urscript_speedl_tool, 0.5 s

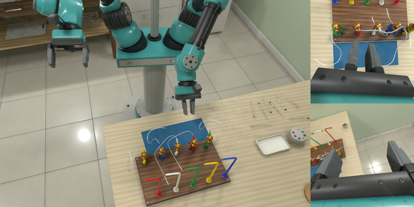R -275 518 561, 6 43 -90, -100 -4 -8, 94. L 142 751 536, 10 70 -71, -99 4 -9, 17. Camera 935, 1 79 61, 100 -1 0

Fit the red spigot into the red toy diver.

speedl(in_tool([0.000, 0.000, 0.000, 0.00, 0.00, 0.00]), a=5) # right
rq_move(0) # right
speedl(in_tool([0.011, 0.004, -0.022, -0.04, -0.24, -0.05]), a=5) # left
rq_move(210) # left
